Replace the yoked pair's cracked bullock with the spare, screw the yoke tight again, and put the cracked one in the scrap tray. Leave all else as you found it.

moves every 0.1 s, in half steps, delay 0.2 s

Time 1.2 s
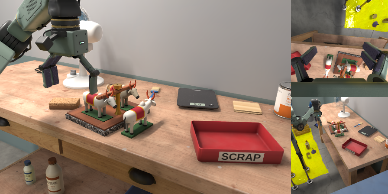C522 R456558395500600500409500541120e395536449

hold
B502497500
B507490500
B515480500
B521471500
B525466500
B526465500
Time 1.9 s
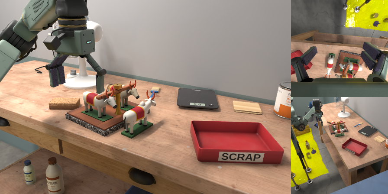C522 R464558397500600500409500541120e403536450

B525467500
B521472500
B514481500
B506490500
hold
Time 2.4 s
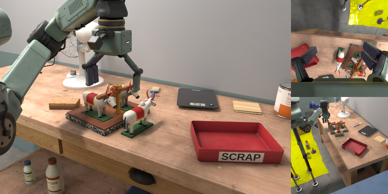C522 R484558401500600500409500541120e422536455

hold
hold
hold
hold
hold
R499500512500502500460
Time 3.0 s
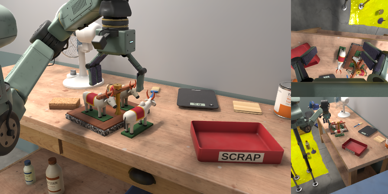C522 R484558401500600500409500541120e423536455

R497500528500508500460
R494500552500516500460e466510510
R490500575500526500460e441500506
R488500595500538500460e439508510
R487500607500550500460e443514510
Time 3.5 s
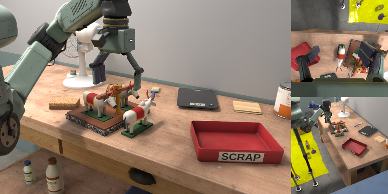C522 R483558411500600500414500550101e416538456

R489500611500554500460e445508504
R487500609503554500460e445498497
R487498607503552500465e452494495
R488500598502546501500e464496496
R492506583502536501500e475500497
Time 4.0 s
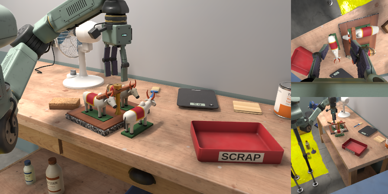C522 R480558439500600499445501584055e402539457

R493512567503526500500e483506500
R497516545503516500500e488510503
R498518523501510498500
R500514510
R500508503
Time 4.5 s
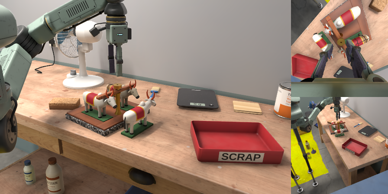C522 R478561454500600500465500594038e398541458

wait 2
R500500500
hold
R500502500
R500514500
R497528500502500501500
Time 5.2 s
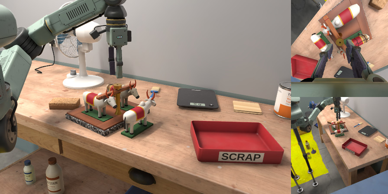C522 R478562454500600500465500594038e398542458

R499538502
R499540502e486506499
R499536502e482494494
R500524500e486488492
R500514500e491492496
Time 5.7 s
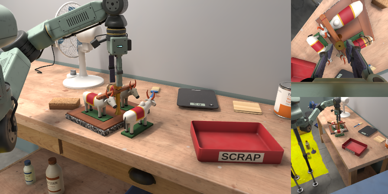C522 R478571454500600501465499594038e395544458

R500508500
hold
hold
hold
R500500500499500502482
hold
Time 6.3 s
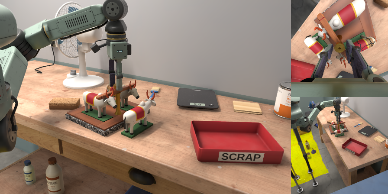C522 R478573454500600501465499594038e393543458

R500500500498500499500
R500500500498498499500
R500500500500488500500
R500500500500474500500
R500500500500450500492
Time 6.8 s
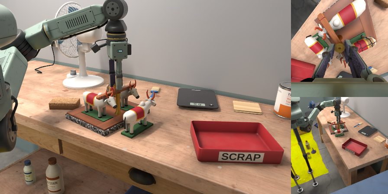C522 R478573454500600500462500593028e393543458

R500498500500428500500
R500498500500408500500
R500498500500394500500e490466480
R500498500500386500500e494480488
R500498500500388500500e500496497
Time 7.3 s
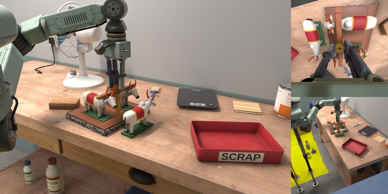C522 R478573454500600500412500548027e391536454

R500498500500388500500e502502501
R500498500500386500500e501494496
R500498500500386500500e501496498
R500498500499388502500e503504502
R501498498499386502500e503498500
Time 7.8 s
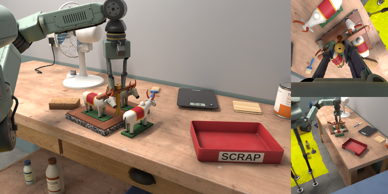C522 R478573454500600500413500451027e390535453

R501498498499386502500e503498500
R501498498499386502500e501494498
R501498498500388500500e501498498
R501498498500388500500e502506504
R501498498500388500500e502502501
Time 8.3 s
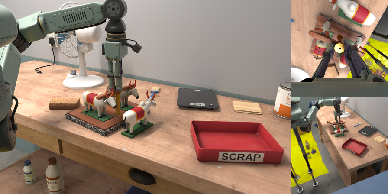C522 R478573454500600500496500400027e390535453

R501498498500386500500e500498500
R501498498500388500500e503504502
R503498500500386500500e500500500
R503498500500388500500e501496498
R503498500500384500500e501496498
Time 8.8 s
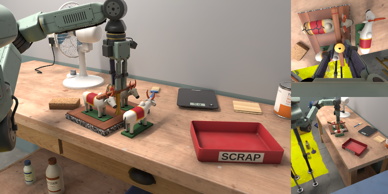C522 R478573454500600500582500443027e391535453

R503498500500386500500e500500500
R503498500500386500500e502500501
R502498501500386500500e502500501
R502498501500386500500e501492496
R502498501500388500500e500490493
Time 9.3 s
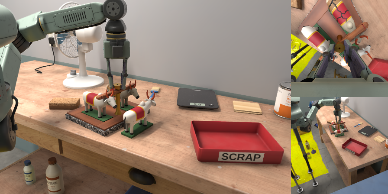C522 R478573454500600500591500540027e390535453

R502498501500404500500e501492496
R502498501500424500500
R502498501500456500500
hold
hold
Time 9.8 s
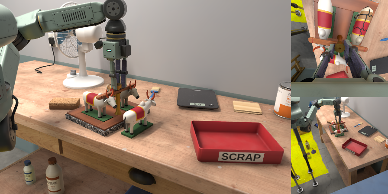C522 R478573454500600500540500592027e390532451

hold
R502500501500504500510
R502500501500512500500
R502500501500536500500e508522513
R500500500500562500500
R500500500500586500500
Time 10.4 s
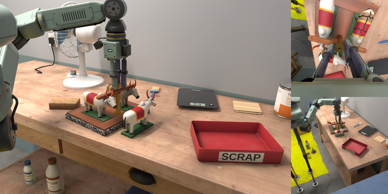C522 R478573454500600500544500590035e390534452

R500500500500606500500
R500500500500614500500e519550529
R500500500500618500500e513530517
R500500500502616501500e502502501
R498500499502614501500e503498500
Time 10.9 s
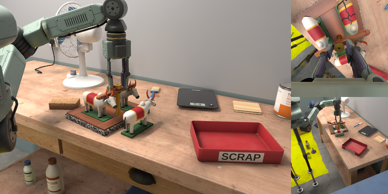C522 R478572454501600500597500524037e394544458

R500500500500616500500e498496499
R500502500500616500500e502502501
R500500500500616500500e500500500
R500500500500614500500e498498499
R500500500500616500500e502502501
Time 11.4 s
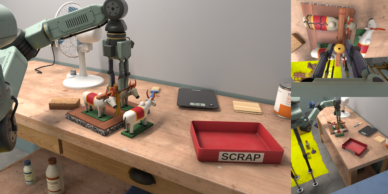C522 R478573454500600500570500429037e394544458

R500500500500616500500e500500500
R500500500500618500500e502504501
R500500500500618500500e500500500
R500500500500614500500e500498500
R500500500500614500500e502502501
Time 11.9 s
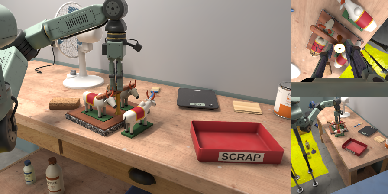C522 R478573454500600500474500403037e394544458

R500500500500616500500e500500500
R500500500500616500500e498494496
R500498500500616500500e501496498
R500500500500618500500e497496498
R500500500500616500500e502502501
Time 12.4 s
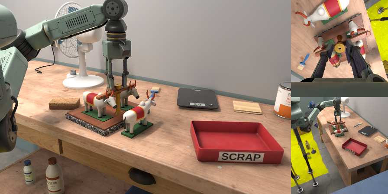C522 R478573454500600500404500473037e393544458

R500500500500616500500e502502501
R500500500499616502500e502500501
R500500500500614500500e502502501
R500500500500598500500
R500500500500574500500
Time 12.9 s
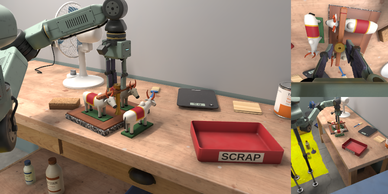C522 R478572454500600500428500570037e394544458

R500500500500542500500
R500500500500514500500
hold
hold
R500502500500488500483
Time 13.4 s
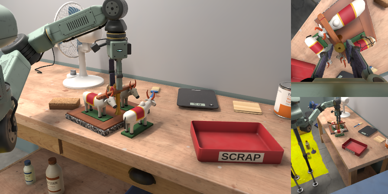C522 R478572454500600500466500594037e395548460

R500502500500474500500
R500502500500450500500
R500500500500428500500e486464482
R500500500500408500500
R500500500500394500500
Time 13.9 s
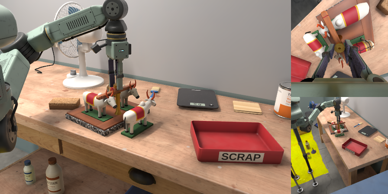C522 R478573454500600500443500582028e393544458

R500500500500388500492
R500500500500386500500e493474485
R500500500500388500500e500494497
R501500498500386500500e500494497
R501500498500386500500e501498498
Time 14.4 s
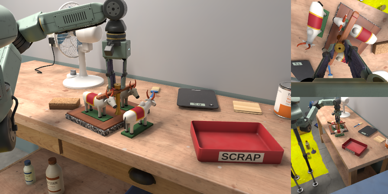C522 R478573454500600500400500501027e391536453

R501500498499386502500e502506504
R501500498499388502500e502500501
R501500498500388500500e502500501
R501500498500386500500e502506504
R501500498500386500500e502502501
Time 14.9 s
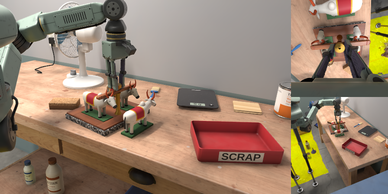C522 R478573454500600500446500416027e390535453

R501500498500386500500e502502501
R501500498500388500500e500494497
R503500500500388500500e500496497
R503500500500388500500e503504502
R503500500500388500500e502502501
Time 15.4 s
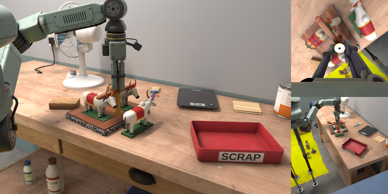C522 R478573454500600500543500410027e390535453

R503500500500388500500e500498500
R503500500500388500500e500498500
R502500501500386500500e500500500
R502500501500386500500e502502501
R502500501500386500500e502504501
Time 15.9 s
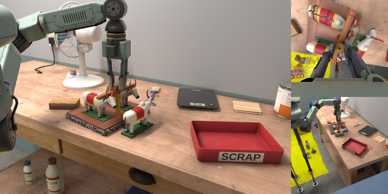C522 R478573454500600500599500488027e391535453

R502500501500388500500e500496497
R502500501500390500500e500500500
R502500501500406500500e500496497
R500500500500426500500
R500500500500456500500
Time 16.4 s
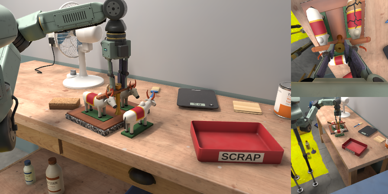C522 R478573454500600500564500577027e390535453

hold
hold
hold
R500500500500504500510
R500500500500512500500
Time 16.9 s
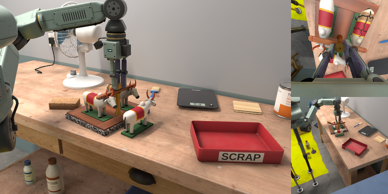C522 R478573454500600500541500591027e390532451

R500500500500534500500
R500500500500562500500
R500500500500588500500e514544528
R500500500500606500500
R500502500500614500500
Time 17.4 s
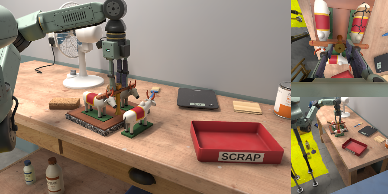C522 R478572454500600500568500574037e391538455

R500500500500616500500e511522513
R500500500500618500500e504500501
R500500500500614500500e502500501
R500500500500616500500e498498499
R500500500500618500500e502502501
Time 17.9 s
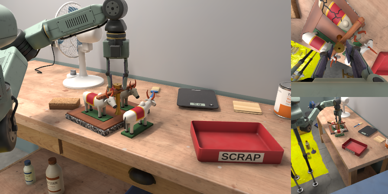C522 R478573454500600499598500482037e393544458

R500500500500616500500e500502500
R500500500500616500500e500500500
R500500500500616500500e502502501
R500500500500618500500e498498499
R500500500500616500500e502502501
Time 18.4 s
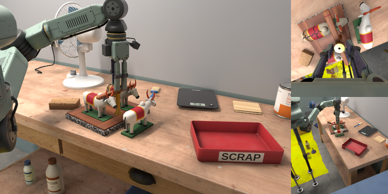C522 R478573454499600500533500406037e394544458

R500500500500616500500e500500500
R501500498498616499500e497494498
R500500500498614499500e497496498
R500500500500614500500e500500500
R500500500500616500500e500500500
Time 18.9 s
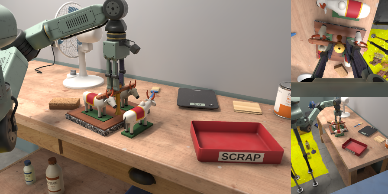C522 R478572454500600500435500424037e393543458

R500500500500618500500e502502501
R500500500500616500500e498500499
R502500501500614500500e502504501
R500500500500618500500e502502501
R500500500500618500500e500498500
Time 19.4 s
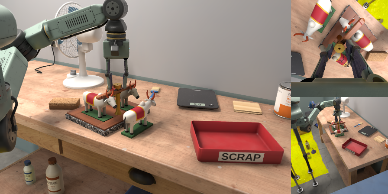C522 R478573454500600500401500516037e394544458

R500500500500614500500e499502502
R500500500500596500500
R500500500500574500500
R500500500500544500500
R500500500
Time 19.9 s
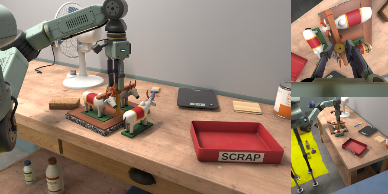C522 R478573454500600500456500590037e395547460

hold
hold
R500500500500488500483
R500500500500474500500
R500500500500450500500
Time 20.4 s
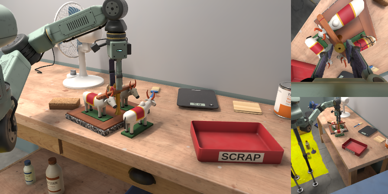C522 R478573454500600500467500594037e395547460

R500500500500428500500e486464482
R500500500500408500500
R500500500500394500500
R500500500500390500492
R500500500500388500500e493476485
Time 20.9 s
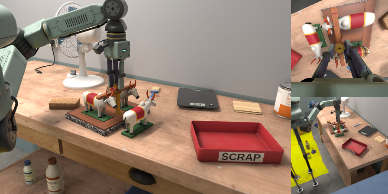C522 R478573454500600500419500559028e392539455

R500500500500386500500e500494497
R500500500500388500500e500494497
R501500498500386500500e500498500
R501500498500386500500e502506504
R501500498500388500500e501500498
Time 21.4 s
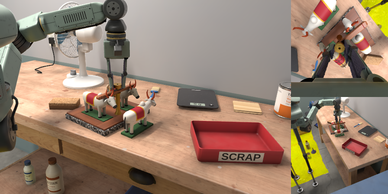C522 R478572454500600500407500463027e391535453

R501500498500386500500e501500498
R501500498500386500500e500494497
R500500500500388500500e500496500
R501500498500386500500e502504504
R501500498500386500500e502502501
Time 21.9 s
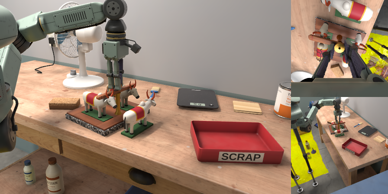C522 R478572454500600500483500401027e390535453

R501500498500386500500e501498498
R501500498500388500500e503504502
R502500501500386500500e502502501
R502500501500384500500e501498498
R502500501500386500500e503504502
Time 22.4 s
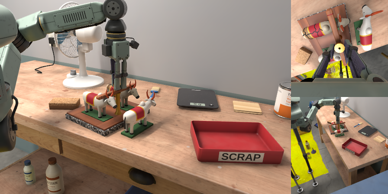C522 R478572454500600500574500433027e391535453

R500500500500386500500e502500501
R500500500500388500500e500498500
R500500500500384500500e501498498
R500500500500386500500e501494496
R500500500500390500500e501498498
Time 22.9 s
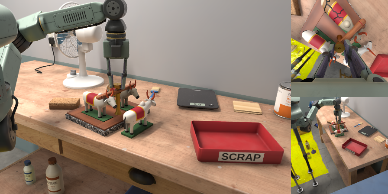C522 R478572454500600500596500528027e391535453

R500500500500406500500e500494497
R500500500500426500500
R500500500500456500500
hold
hold
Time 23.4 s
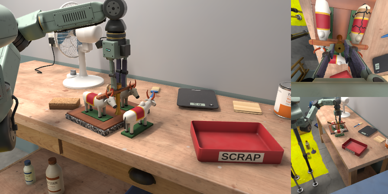C522 R478572454500600500544500590027e390532451

hold
R500500500500504500510
R500500500500512500500
R500500500500536500500
R500500500500560500500
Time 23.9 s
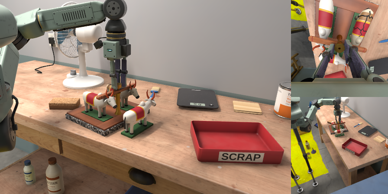C522 R478572454500600500544500590033e390532451

R500500500500588500500e514544528
R500500500500606500500
R500502500500614500500
R500502500500616500500e512526514
R500500500500616500500e504502501
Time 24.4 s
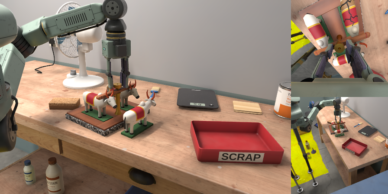C522 R478572454500600500595500533037e393543458

R501500498500618500500e503498500
R500500500500616500500e501496498
R500500500500616500500e500500500
R500500500500616500500e500500500
R500500500500616500500e500500500
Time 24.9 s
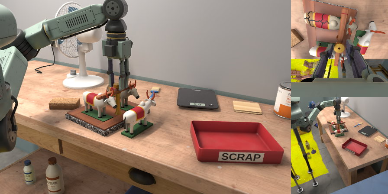C522 R478572454500600500576500435037e393543458

R500500500500614500500e502504501
R500500500500618500500e500500500
R500500500500616500500e502502501
R500500500500616500500e500500500
R500500500498614499500e498500499
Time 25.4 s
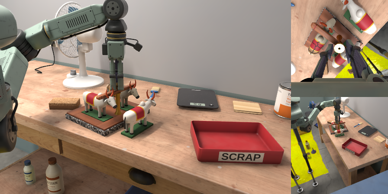C522 R478572454499600500481500402037e394544458

R500500500498614499500e500504503
R500500500500616500500e500500500
R500500500500618500500e498492496
R500500500500616500500e498498499
R500500500500614500500e498496499
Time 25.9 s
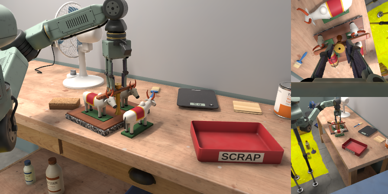C522 R478572454500600500406499466037e394543458

R500500500500616500500e502502501
R500500500500614500500e500502500
R500500500498616499500e500500500
R500500500500614500500e502502501
R500500500500598500500
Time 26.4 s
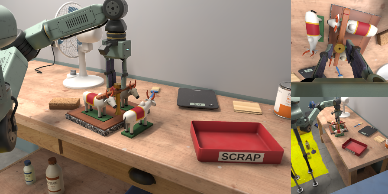C522 R478572454500600500422500563037e394544458

R501500498500576500500
R502500501500544500500
R500500500
hold
hold
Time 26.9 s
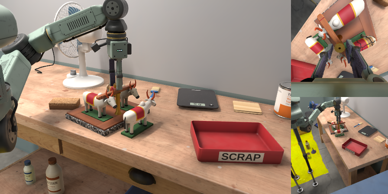C522 R478572454500600500468500595038e396548460

R500500500500488500482
R499500502500472500500
R499500502500450500500e487474488
R500500500500428500500
R500498500500408500500
